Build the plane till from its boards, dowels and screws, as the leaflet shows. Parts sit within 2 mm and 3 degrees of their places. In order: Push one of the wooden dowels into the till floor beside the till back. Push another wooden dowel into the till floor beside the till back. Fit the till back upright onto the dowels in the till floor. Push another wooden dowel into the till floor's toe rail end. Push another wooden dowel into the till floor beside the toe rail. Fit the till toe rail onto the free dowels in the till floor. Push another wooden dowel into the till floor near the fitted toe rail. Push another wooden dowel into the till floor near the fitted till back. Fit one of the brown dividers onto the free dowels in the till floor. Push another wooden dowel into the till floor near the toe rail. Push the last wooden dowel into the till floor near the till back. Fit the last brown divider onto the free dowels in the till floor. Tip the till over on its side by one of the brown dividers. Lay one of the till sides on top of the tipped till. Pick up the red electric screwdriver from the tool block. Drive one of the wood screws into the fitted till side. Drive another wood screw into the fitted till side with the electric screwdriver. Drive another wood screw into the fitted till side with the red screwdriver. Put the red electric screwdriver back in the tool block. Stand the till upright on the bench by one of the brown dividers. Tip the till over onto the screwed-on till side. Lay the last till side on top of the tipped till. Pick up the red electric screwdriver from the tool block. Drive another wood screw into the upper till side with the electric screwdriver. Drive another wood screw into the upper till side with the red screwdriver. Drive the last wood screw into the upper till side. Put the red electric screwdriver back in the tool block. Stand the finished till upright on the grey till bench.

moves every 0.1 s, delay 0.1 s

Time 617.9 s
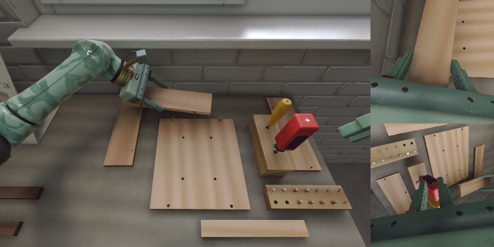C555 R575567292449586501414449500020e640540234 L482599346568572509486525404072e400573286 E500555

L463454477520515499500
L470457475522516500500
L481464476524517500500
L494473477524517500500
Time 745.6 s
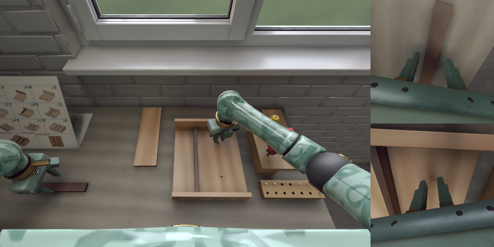C555 R534654338500600500596500526020e582593283 L386653294500600498501498400048e365548246 E500555

L500516499501500500500
L501520499
L501520499e504509511
L500518500
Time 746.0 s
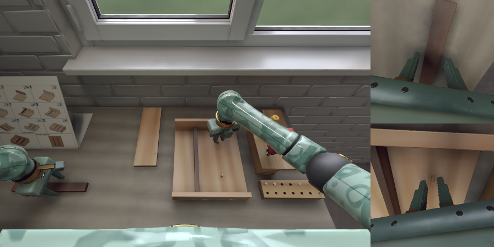C555 R534654338500600500596500526020e582593283 L386660294500600499501499400048e366551248 E500555

L499512501
L500507499
L500503500
hold
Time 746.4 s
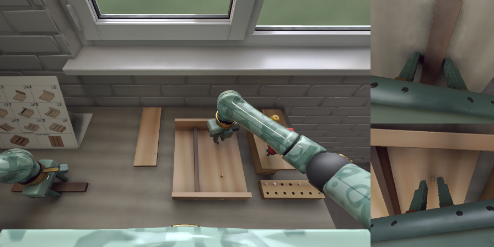C555 R534654338500600500596500526020e582593283 L386665294500600499501499400048e367554252 E500555

hold
L500499499500500500460
L500499499500500500460
L500500499500500500469
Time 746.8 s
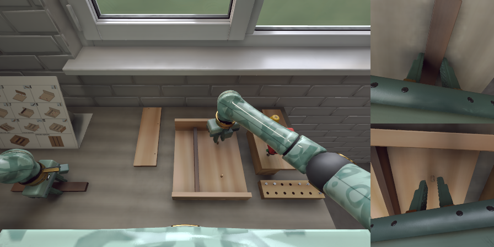C555 R534654338500600500596500526020e582593283 L386665294500600499501499400031e367554252 E500555

L501500500
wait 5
R495494497499501503520 L500496500
R488487493498503506500 L500492500
R477476487497506510500 L499484499500499501500
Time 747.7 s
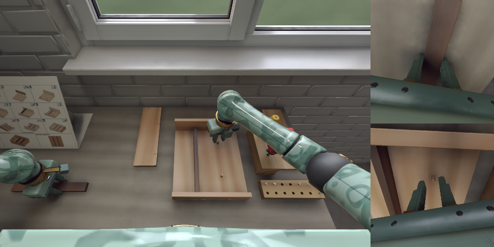C555 R534653338498600500597502526040e583593283 L386665294500600499501499400032e367554251 E500555

R468467481495509513500 L500478499500500501500
R461460478493511516500 L508473500500503498500
R457456476492512518500e498501499 L517472501499507495500
R455454475491512519500e496502499 L531475503499513492500
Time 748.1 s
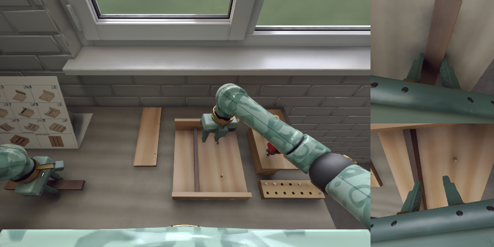C555 R521640331480598495597520513040e584593282 L387656294500600499500499400032e365549248 E500555

R455453474490511519500e495501501 L543479504499519488500
R455452475489510519500e493501503 L551480505500522486500
R457454476489510518500e491501502 L556480504500523484500
R467464481491508514500e491502501 L556481504501523484500
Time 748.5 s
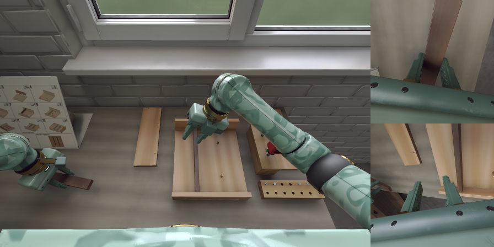C555 R502620320453588488588546493040e582594283 L404647295515599497475501403032e365548248 E500555

R477475487493505510500 L555481505503522483500
R488487493 L556481505505522483500
R496495498499501502500 L556480505506522483500
L556480504507521483500
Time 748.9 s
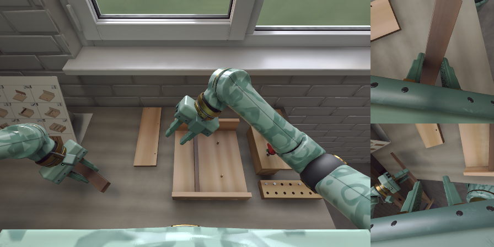C555 R492609314440578484580557481040e579594283 L430638298539592491443516420032e368552256 E500555

L555480504507520482500
L555480504509520482500e511510521
L555479505510519482500
L555479505511518482500
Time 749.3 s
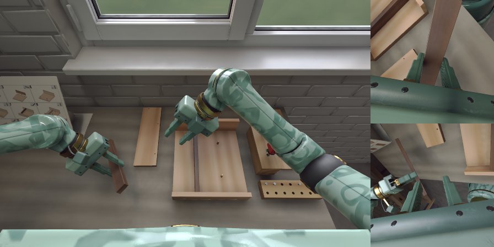C555 R492609314439578484579558481040e579595283 L451630299556582487430538440032e371555263 E500555

L554479504512517481500
L553479504513516481500
L549481505513514483500
L539485504510510486500
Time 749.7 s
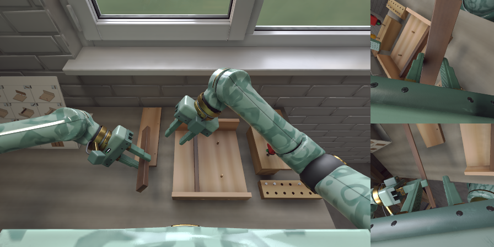C555 R492609314439578484579558481040e579595283 L474622301572567483432565467032e378562271 E500555

L527489502507507490500e511510510
L513495501504503495500
L504498501502501498500
hold
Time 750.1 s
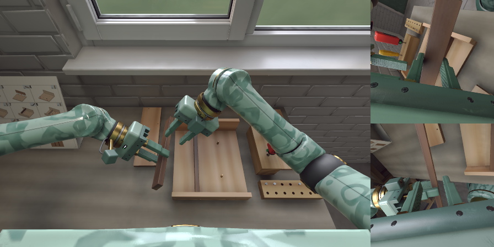C555 R492609314439578484579558481040e579595283 L486617302579558481440578483032e383567276 E500555

hold
hold
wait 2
L499500499
hold
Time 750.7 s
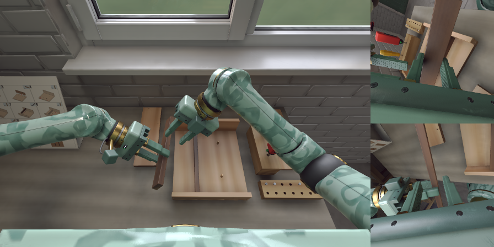C555 R492609314439578484579558481040e579595283 L486617302580557481440578483032e383567275 E500555

hold
hold
R497504499
R493509498
R489515497499499500500
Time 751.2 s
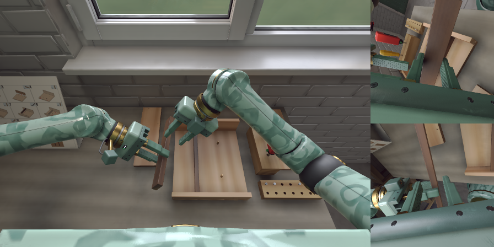C555 R491610314439578484579558481040e579595283 L486617302580557481440578483032e383567275 E500555

R486519496
R486520496500500499500
R487517497500500499500
R490512497
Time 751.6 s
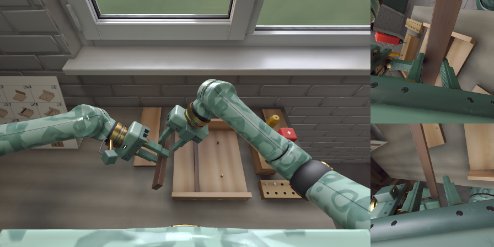C555 R485618313440578483580557481040e574598280 L486617302580557481440578483032e383567275 E500555

R494508498
R498503499
hold
hold
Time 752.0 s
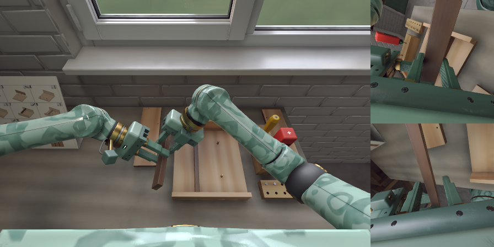C555 R483621312440578482580557481040e571599279 L486617302580557481440578483032e383567275 E500555

R500500500500500500460
hold
hold
hold
hold
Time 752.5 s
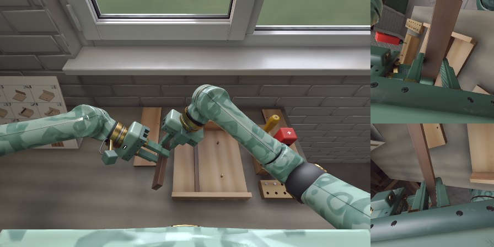C555 R483621312440578482580557481014e571599279 L486617302580557481440578483032e383567275 E500555

hold
L500499500500500500523
hold
hold
hold
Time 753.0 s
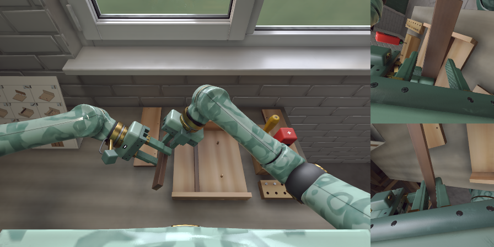C555 R483621312440578482580557481014e571599279 L486617302580557481440578483055e383567275 E500555

L498499500
L495496501
L489491503500500501500
L481486505499499501500
R504500500501500499500 L482487509496496504500
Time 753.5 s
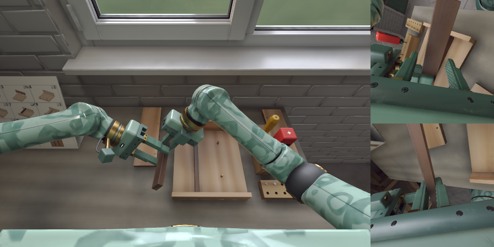C555 R483621312440578482580557481014e571599279 L484615303580558481440578483055e381566274 E500555

R511503501502499496500e505499499 L492493513493493509500
R526508503504498491500e513496501 L504501516490489514500
R544514505506497485500e524492503 L513508519487486518500
R558518507508497480500e531489504 L518512520486483519500
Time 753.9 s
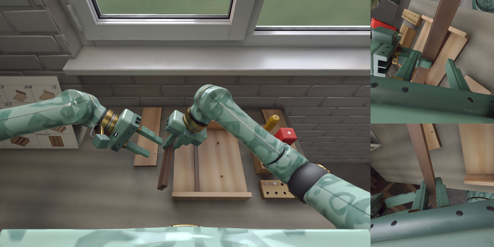C555 R488623313446582484584552483014e574599279 L480612308574565483433568470055e381561277 E500555

R563520508508496478500e532488503 L520512520488481519500
R562519508507496478500e529488502 L519512519489480519460
R559517508507496479500e526489500 L518512520490479519460
R553516507506496481500e522491498 L518511521491479519460
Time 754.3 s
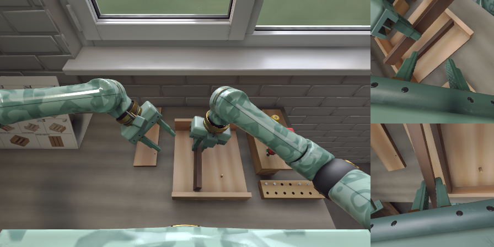C555 R513631316473596492596527493014e587594280 L488618317557581486430540441052e393556292 E500555

R546515505505496483500e517493497 L518511520492478519479
R534513504504498487500 L518511520493477519500
R520510502502499492500 L518511520495476518500
R510506501 L518511520497476517500
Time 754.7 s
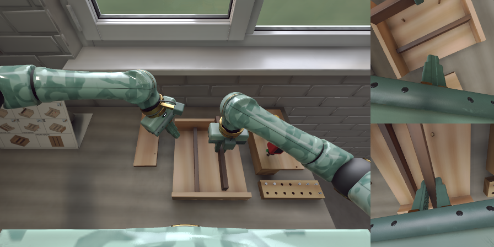C555 R533638319498600500600502499014e594592278 L496623327534594491448511415000e416549306 E500555

L517510520498476517500e552486515
L517510520499475517500
L517509519500475516500
L515508516501479513500
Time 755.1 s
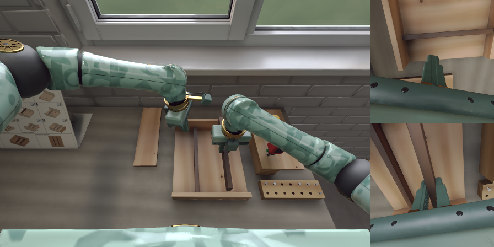C555 R535639319500600500600500499014e595591278 L503627334515599495476499403000e433545310 E500555

L512505512502484510500
R499500499 L507503507502490506500
hold
hold
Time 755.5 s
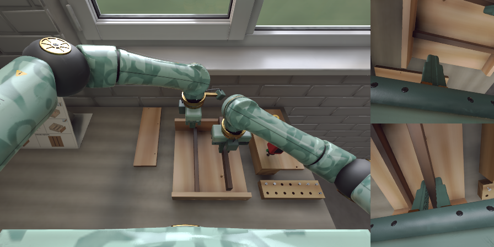C555 R534639319499600500600501499014e595592278 L508630339500600499501499400000e449545310 E500555

hold
hold
hold
hold
hold
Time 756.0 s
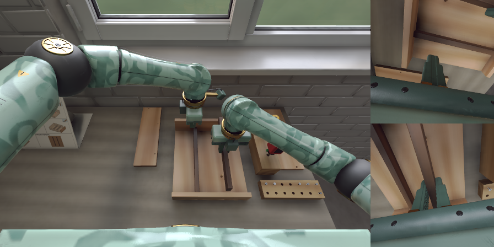C555 R534639319499600500600501499014e595592278 L508630339500600499501499400000e449545310 E500555

R499499500
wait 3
R500502500
R500506500501499499500
R500510501
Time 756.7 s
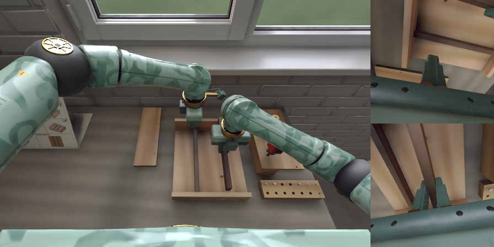C555 R534640319499600500600501499014e594592278 L508630339500600499501499400000e449545310 E500555

R500513501
R500511503
R500508503
R500507503
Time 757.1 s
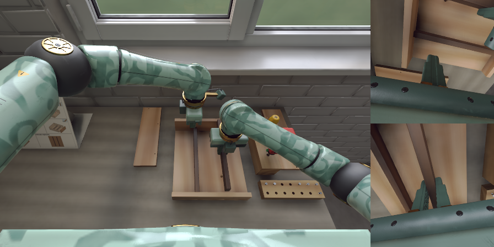C555 R534645320500600500600500500014e593593277 L508630339500600499501499400000e449545310 E500555

R501507502
R501508501
R500509500
R500511500
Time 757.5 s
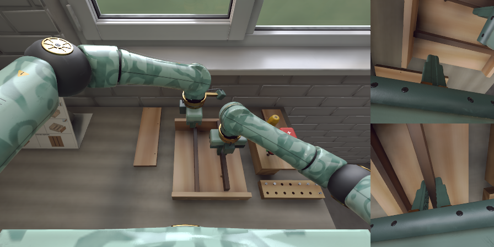C555 R535649321500600501600500500014e592595276 L508630339500600499501499400000e449545311 E500555

R500511500
R500510500
R500509500
R500509500
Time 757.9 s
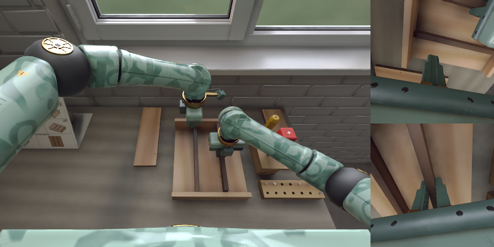C555 R535653321501600501600499500014e591596275 L508630339500600499501499400000e449545311 E500555

R500508500
R500508500
R500508500
R500509500
